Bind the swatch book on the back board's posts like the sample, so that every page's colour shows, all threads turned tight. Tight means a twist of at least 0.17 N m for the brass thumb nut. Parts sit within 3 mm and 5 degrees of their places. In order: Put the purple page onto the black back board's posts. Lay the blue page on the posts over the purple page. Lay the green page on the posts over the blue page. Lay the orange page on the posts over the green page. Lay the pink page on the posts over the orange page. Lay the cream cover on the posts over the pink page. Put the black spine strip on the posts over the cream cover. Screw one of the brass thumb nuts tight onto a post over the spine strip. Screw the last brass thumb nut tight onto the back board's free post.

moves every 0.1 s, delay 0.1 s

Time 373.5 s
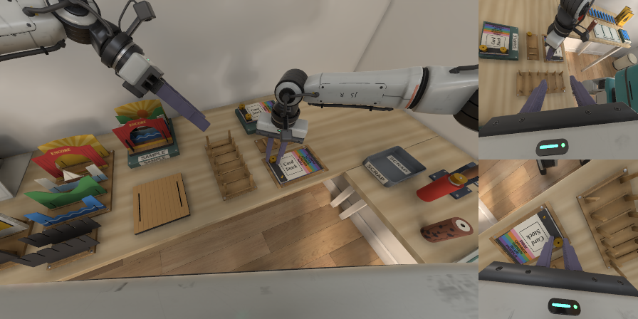C554 R535620335500600500408500539024e596534298 L484572328566574488532458415060e393518278 E498554

R500500500500554500500
R499500500500549500500e499497501
R499500500500541500511
R500500500500525500500
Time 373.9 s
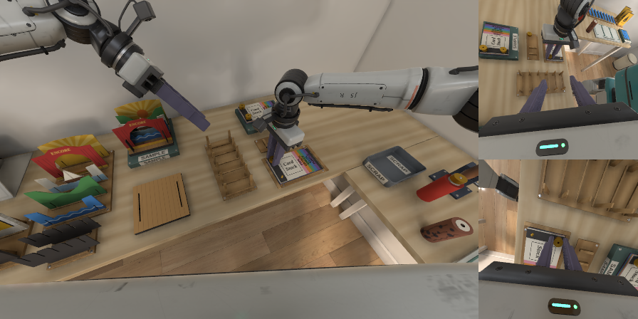C554 R535621335500600500464500593024e596534298 L484572328566574488532458415060e393518278 E498554

hold
hold
hold
hold
R500500500500482500500
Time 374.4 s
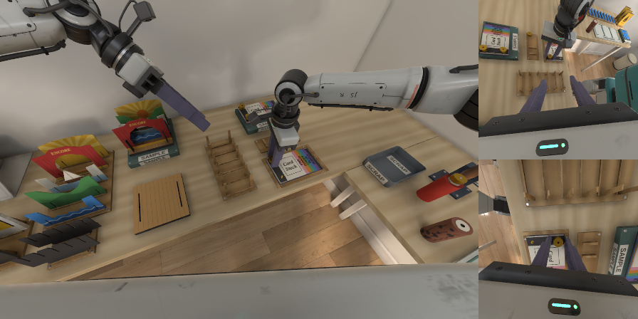C554 R535621335500600500485500599035e596534298 L484572328566574488532458415060e393518278 E498554

R500500500500464500500
R500500500500453500500
R500500500500448500500
R500500500500446500500
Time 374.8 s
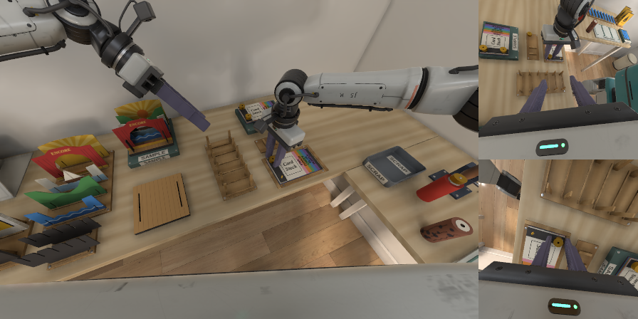C554 R535621335500600500443500582035e596534298 L484572328566574488532458415060e393518278 E498554

R500500500500445500500
R500500500500445500500e500497501
R500500500500445501500
R500500500500445500500
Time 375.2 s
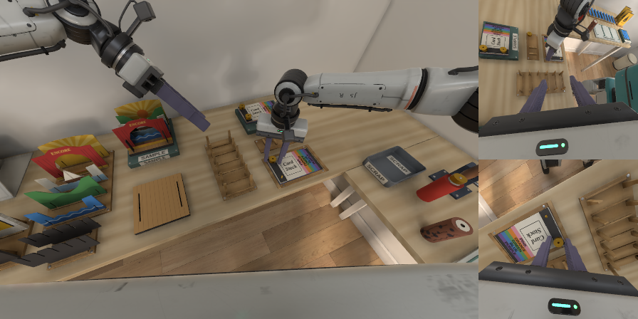C554 R535620336501600500401501513035e596534298 L484572328566574488532458415060e393518278 E498554

R500500500500445500500
R500500500500445500500
R500500500500446500500
R500500500500445500500e500498500
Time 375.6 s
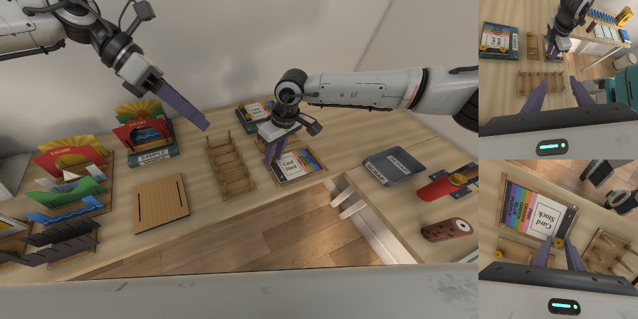C554 R535620336500600500424500435035e597534298 L484572328566574488532458415060e393518278 E498554

R500500500500445500500
R500500500500445500500
R500501500500445500500
R500500500500445500500
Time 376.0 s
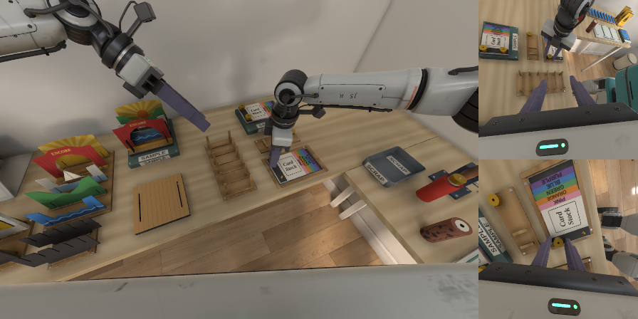C554 R535621336500600500497500400035e597535298 L484572328566574488532458415060e393518278 E498554

R500500500500445500500
R500500500500445500500e500497501
R500500500500446500500
R500500500500446500500
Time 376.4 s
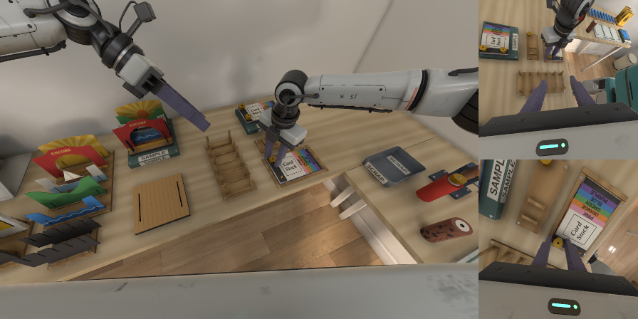C554 R535621336500600501572500431035e597534298 L484572328566574488532458415060e393518278 E498554

R500500500500445500500
R500500500500445500500
R500500500500446500500
R500500500500451500500
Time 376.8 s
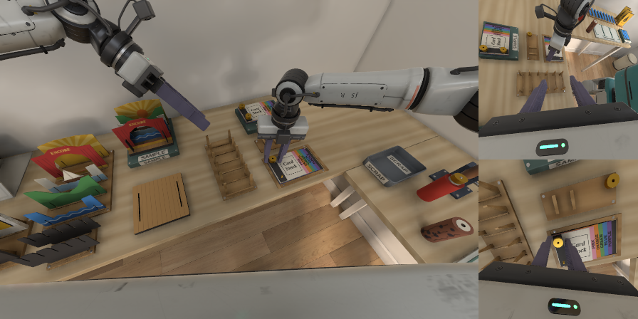C554 R535620335500600500600500507035e597534298 L484572328566574488532458415060e393518278 E498554

R500500500500459500500e500497500
R500500500500475500500
hold
hold
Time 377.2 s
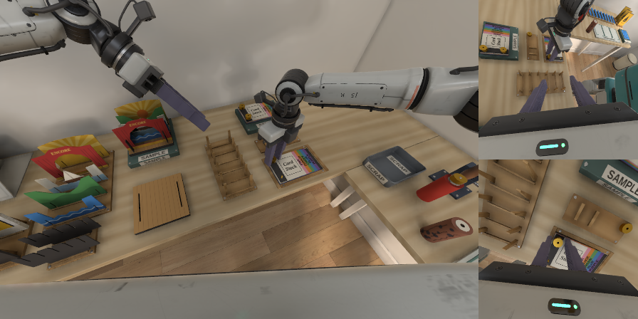C554 R535621336500600500579500562035e597534298 L484572328566574488532458415060e393518278 E498554

R500500500500500499479
hold
hold
hold
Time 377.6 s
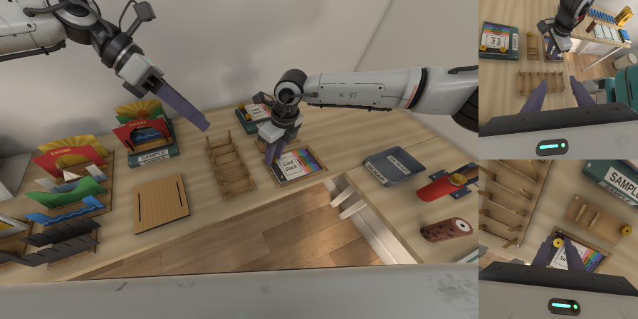C554 R535621335501600500578500563035e596534298 L484572328566574488532458415060e393518278 E498554

hold
hold
hold
hold
R500500500500518500500
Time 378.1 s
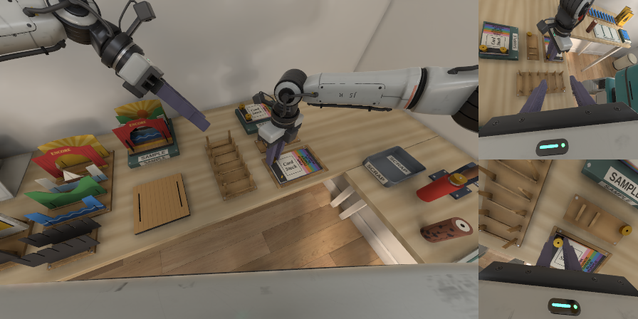C554 R535621335501600500578500562024e596534298 L484572328566574488532458415060e393518278 E498554

R500500500500537500500
R500500500500547500500
R500500500500552500500
R500500500500554500500
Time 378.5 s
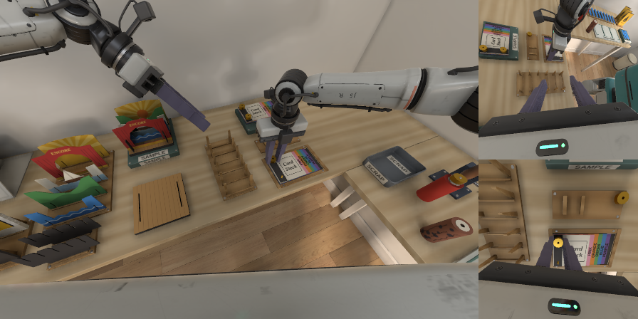C554 R535621335500600500599500511024e596535298 L484572328566574488532458415060e393518278 E498554

R500500500500555500500
R500500500500555500500e501496500
R500500500500555500500
R500500500500555500500
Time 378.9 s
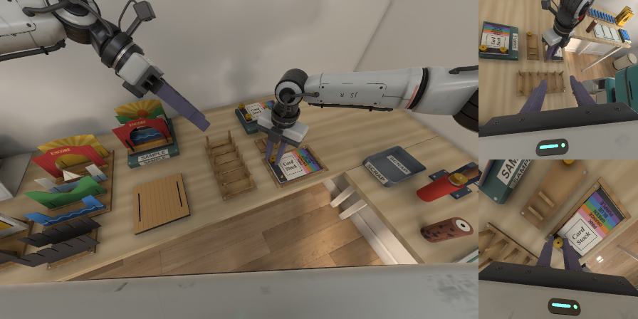C554 R535620336500600500575500434024e597534298 L484572328566574488532458415060e393518278 E498554

R500500500500555500500
R500500500500555500500
R500500500500555500500
R500500500500555500500
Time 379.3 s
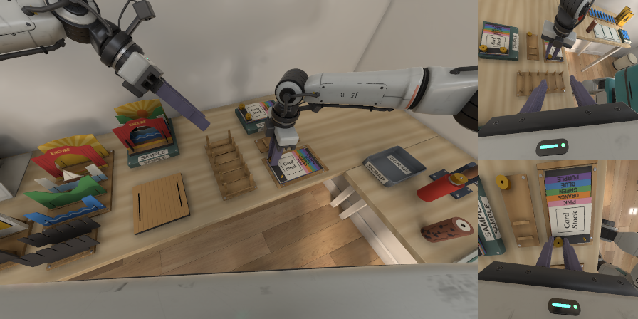C554 R535620335500600500501500400024e597534298 L484572328566574488532458415060e393518278 E498554

R500500500500555500500
R500500500500555500500e500498500
R500500500500555500500
R500500500499555500500
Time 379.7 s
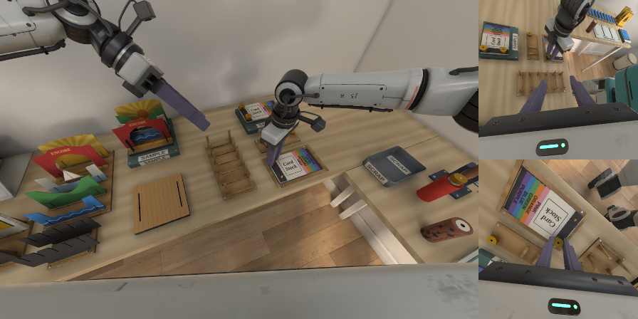C554 R535621336500600501427500432024e597535298 L484572328566574488532458415060e393518278 E498554

R500500500499555500500
R500500500500555500500e499497501
R500500500500554500500
R500500500500554500500
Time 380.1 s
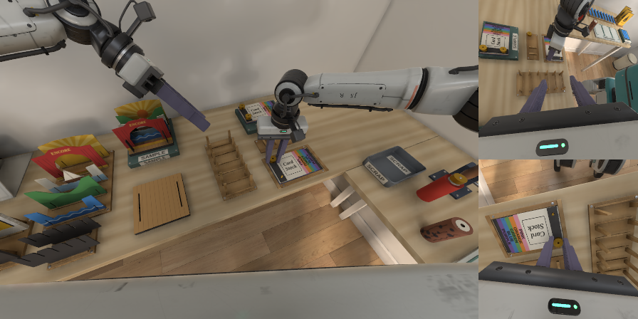C554 R535621336500600500400500509024e596534298 L484572328566574488532458415060e393518278 E498554

R500500500500555500500
R500500500500555500500
R500500500500554500500
R500500500500550500500
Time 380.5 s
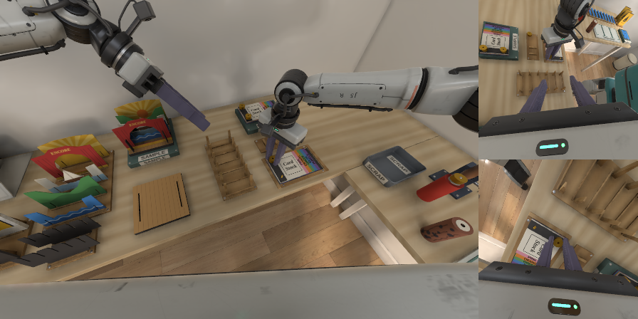C554 R535621336500600500439500579024e596534298 L484572328566574488532458415060e393518278 E498554

R500500500500542500511e500496501
R500500500500525500500
hold
hold
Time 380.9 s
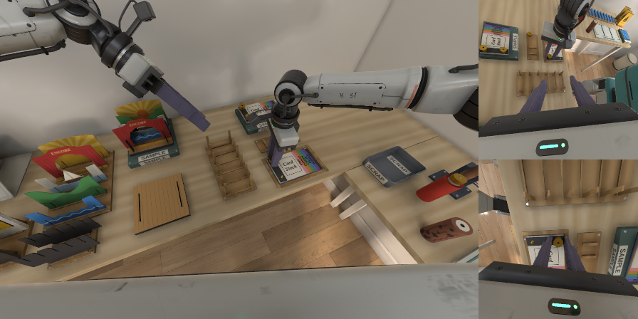C554 R535621336500600500485500599035e596534298 L484572328566574488532458415060e393518278 E498554

R500500500
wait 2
R500500500500482500500
R500500500500464500500
R500500500500453500500
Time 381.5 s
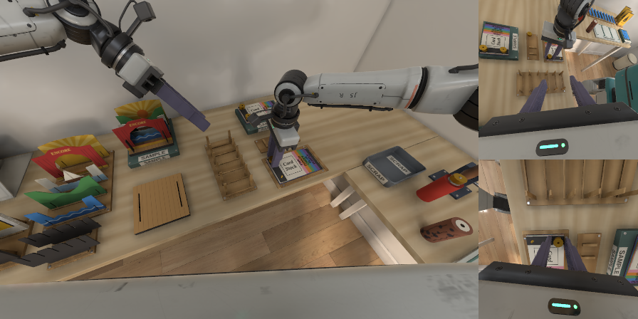C554 R535621336500600500474500597035e596534298 L484572328566574488532458415060e393518278 E498554

R500500500500448500500
R500500500500446500500
R500500500500445500500
R501500500500445500500
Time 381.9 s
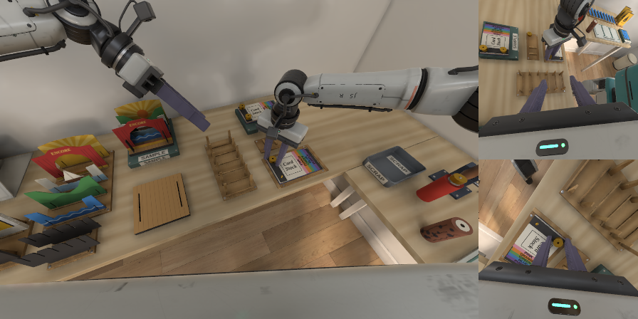C554 R535621336500600500415500552035e596534298 L484572328566574488532458415060e393518278 E498554

R501500500500445500500e501497500
R500500499500445500500
R499500500500445500500
R500500500500445500500
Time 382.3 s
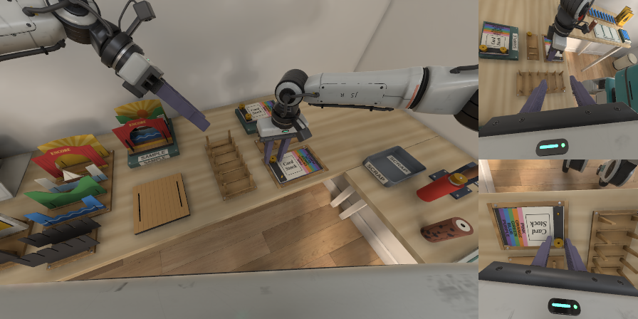C554 R535621335500600500404500472035e597534298 L484572328566574488532458415060e393518278 E498554

R500500500500446500500
R500500500500446500500
R500500500500445500500
R500500500500445500500e500498500
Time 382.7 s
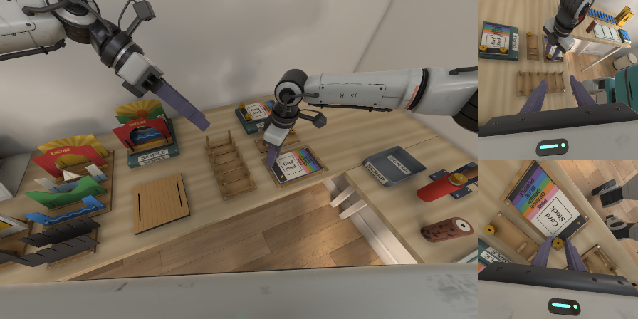C554 R535621336500600500456500410035e597535298 L484572328566574488532458415060e393518278 E498554

R500500500500445500500
R500500500500445500500
R500501500500445500500
R500500500500445500500
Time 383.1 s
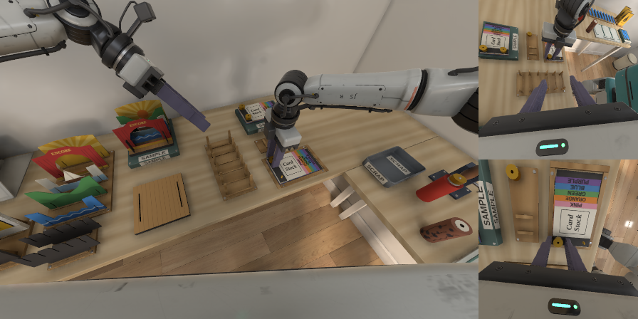C554 R535621336500600500538500407035e597535298 L484572328566574488532458415060e393518278 E498554

R500500500500445500500
R500500500500445500500e500498500
R500500500500445500500
R500499500500445500500
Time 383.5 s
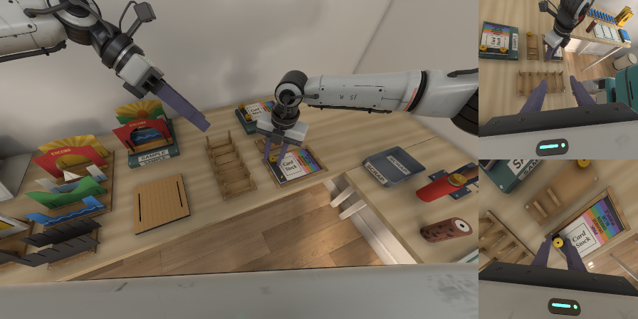C554 R535621335500600500594500466035e597535298 L484572328566574488532458415060e393518278 E498554

R500500500500446500500
R500500500500451500500
R500500500500459500500
R500500500501476500500
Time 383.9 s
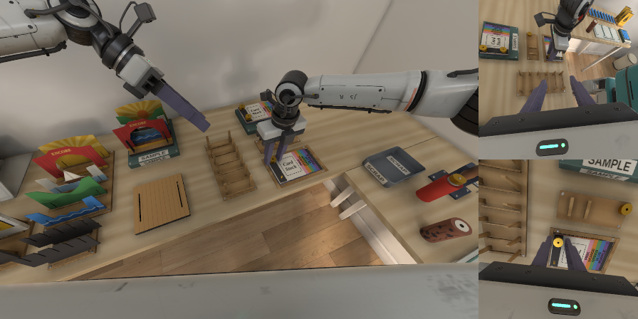C554 R535621335500600500590500544035e597536298 L484572328566574488532458415060e393518278 E498554

R500500500501492500500
hold
R500500501500500500479
hold
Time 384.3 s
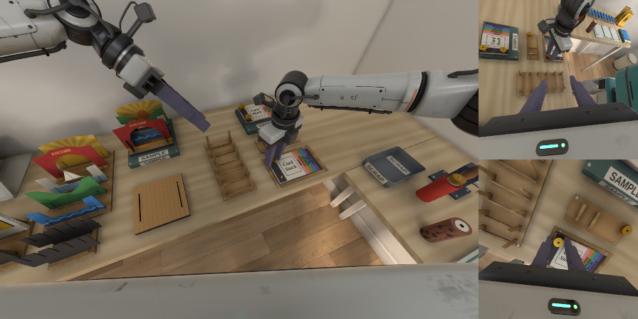C554 R535621335500600501578500562035e597536298 L484572328566574488532458415060e393518278 E498554

hold
hold
hold
hold
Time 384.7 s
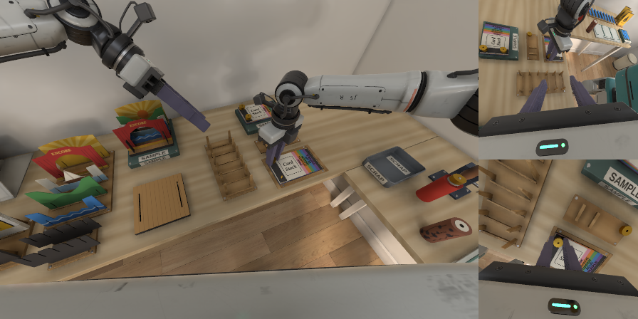C554 R535621336500600501578500562024e597536298 L484572328566574488532458415060e393518278 E498554

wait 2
R500500500500518500500e499496501
R500500500500537500500
R500500500499547500500
R500500500499552500500
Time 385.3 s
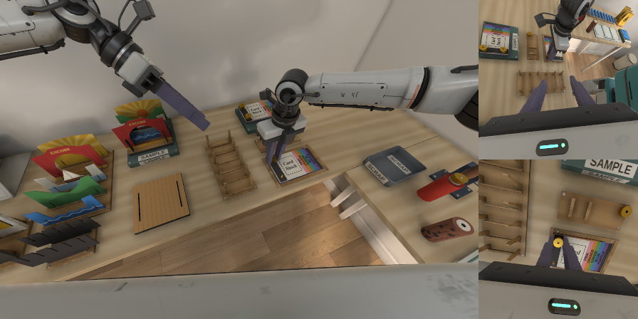C554 R535620336500600501595500531024e597534298 L484571328566574488532458415060e393518278 E498554

R500500499500554500500
R500500499500554500500
R500500500499555500500
R500500500499555500500e498498501
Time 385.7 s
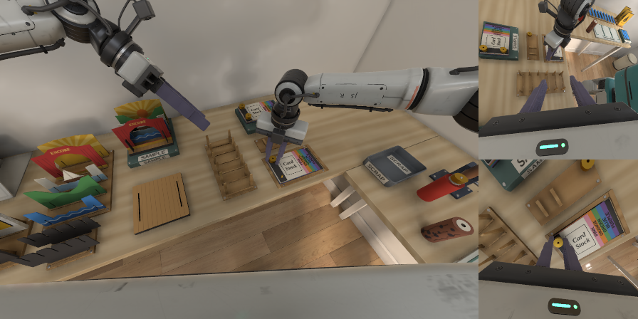C554 R535620336500600501587500451024e597534298 L484572328566574488532458415060e393518278 E498554

R500500500500555500500
R500500500500555500500
R500500500500555500500
R500500500500555500500
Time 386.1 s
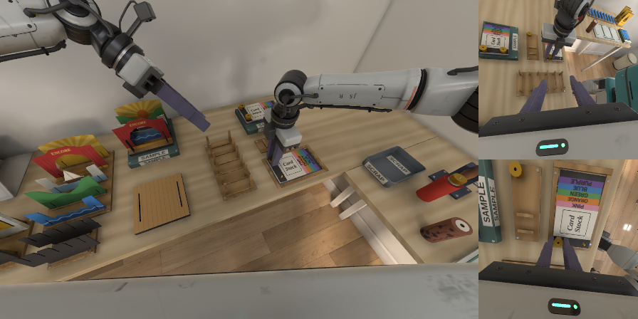C554 R535621336500600500522500403024e596535298 L484572328566574488532458415060e393518278 E498554

R500500499500555500500
R500500499500555500500e501497500
R500500500500555500500
R500500500500555500500
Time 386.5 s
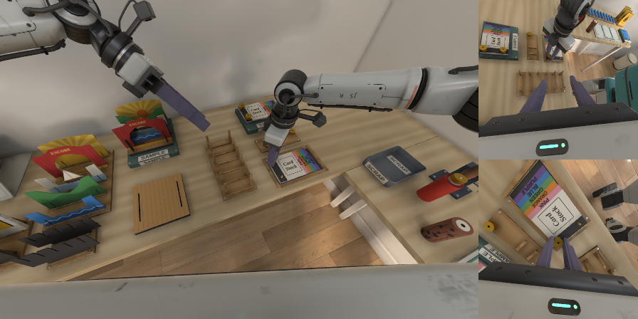C554 R535621336501600500443501418024e596534298 L484572328566574488532458415060e393518278 E498554

R500500500500555501500
R500500500500555501500
R500500500500555500500
R500500500500555500500e500498500
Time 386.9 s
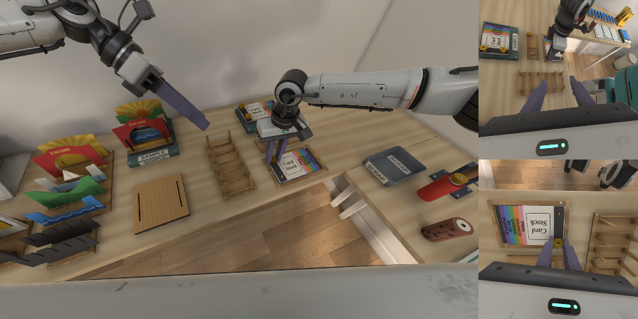C554 R535621336500600501401500488024e597534298 L484571328566574488532458415060e393518278 E498554

R500500500500555500500
R500500500500555500500
R500500500500555500500
R500500500500554500500e500499500
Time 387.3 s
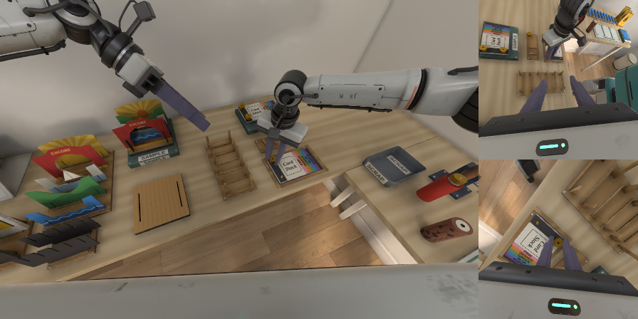C554 R535621336500600500425500566024e596534298 L484572328566574488532458415060e393518278 E498554

R500500500500549500500
R500500500500541501511
R500500500500525501500
R500500500500509500500
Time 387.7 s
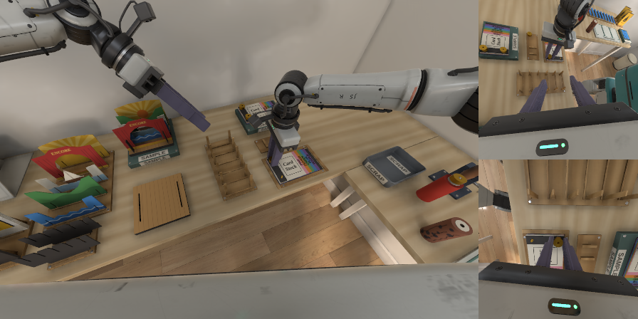C554 R535621336500600500482500598024e597535298 L484572328566574488532458415060e393518278 E498554

hold
hold
hold
R500500500500482500500
R500500500500463500500
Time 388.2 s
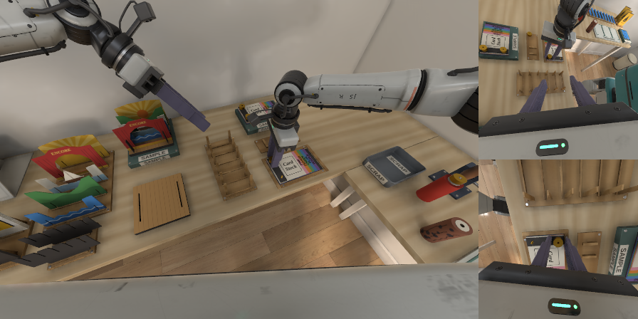C554 R535621336500600500485500599035e597535298 L484572328566574488532458415060e393518278 E498554

R500500500500453500500e500496501
R500500500500448500500
R500500500500446500500
R500500500500445500500
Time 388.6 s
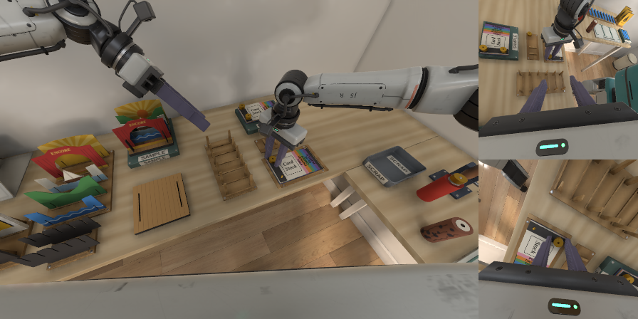C554 R535621335500600500427500569035e596534298 L484572328566574488532458415060e393518278 E498554

R500500500500445500500
R500500500500445500500
R500500500500445500500
R500500500500445500500
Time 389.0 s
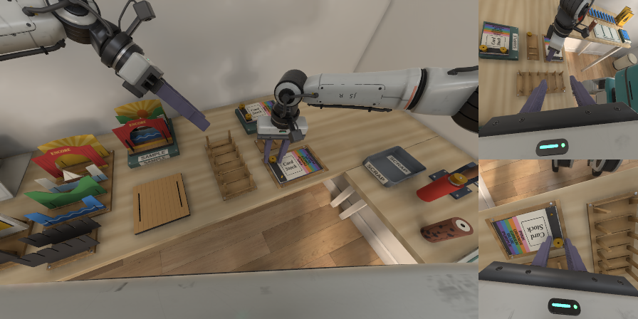C554 R535621336500600500400500492035e596535298 L484572328566574488532458415060e393518278 E498554

R500500500500445501500e501496500
R500500500500445501500
R500500500500445500500
R500500500500445500500
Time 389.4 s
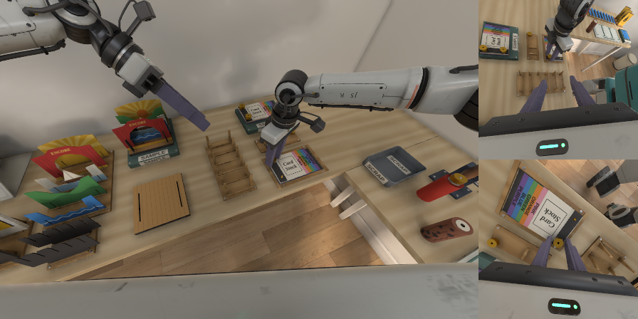C554 R535621335500600500439500421035e597534298 L484572328566574488532458415060e393518278 E498554

R500500500500446500500
R500500500500446500500
R500500500500445500500
R500500500500445500500
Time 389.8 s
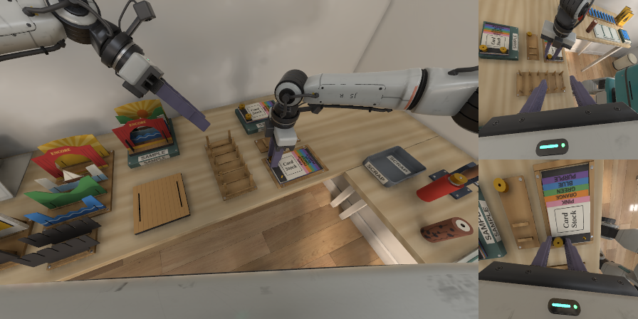C554 R535621336500600500517500402035e597535298 L484572328566574488532458415060e393518278 E498554

R500500500500445500500e500497500
R500500500500445500500
R500500500500445500500
R500500500500445500500
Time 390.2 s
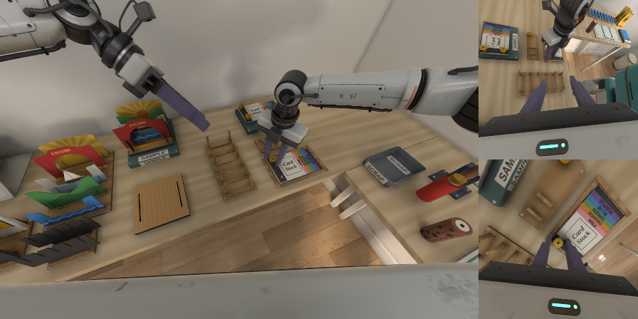C554 R535621336500600500585500447035e596534298 L484572328566574488532458415060e393518278 E498554

R500500500500445500500
R500500500500446500500
R500500500500451500500
R500500500500459500500
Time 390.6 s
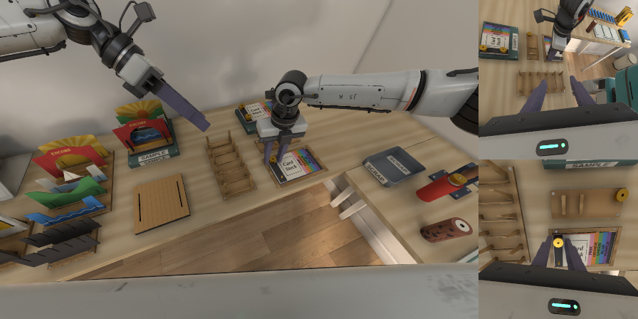C554 R535621336500600500596500527035e597535298 L484572328566574488532458415060e393518278 E498554

R500500500500476500500e500497500
R500500500500492500500
hold
R500500500500500500479
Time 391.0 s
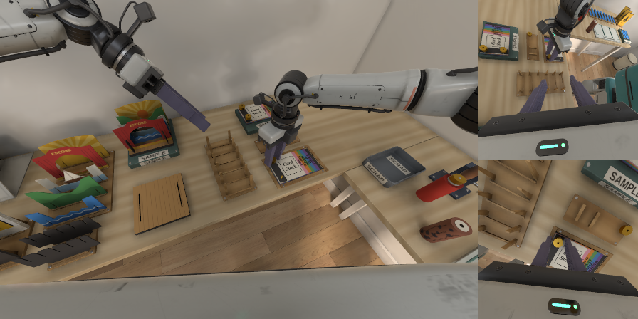C554 R535621336500600500578500562035e596535298 L484572328566574488532458415060e393518278 E498554

hold
hold
hold
hold
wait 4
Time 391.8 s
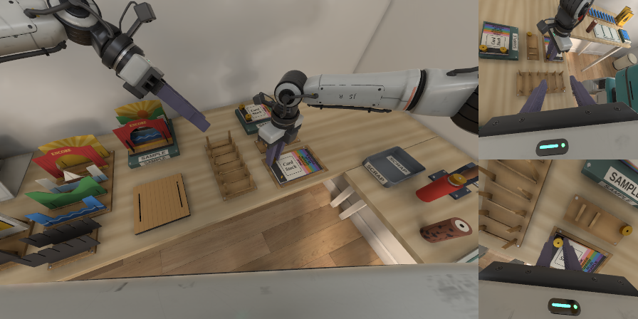C554 R535621336500600500578500562024e596535298 L484572328566574488532458415060e393518278 E498554

hold
R500500500500521500500
R500500500500543500500
R500500500500550500500
R500500500500550500500
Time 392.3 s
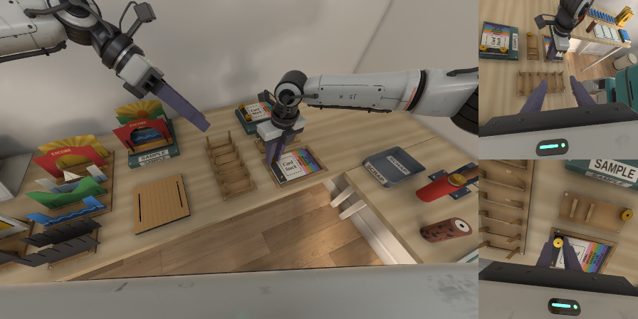C554 R535621336500600500594500535024e597535298 L484572328566574488532458415060e393518278 E498554

R500500500500551500500e499497501
R500500500500551500500
R500500500500550500500
R500500500500550500500
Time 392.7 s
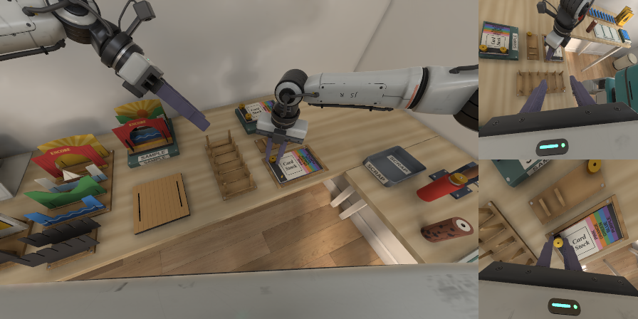C554 R535621336500600500591500459024e597534298 L484572328566574488532458415060e393518278 E498554

R500500500500551500500
R500500500500551500500
R500500500500551500500
R500500500500551500500
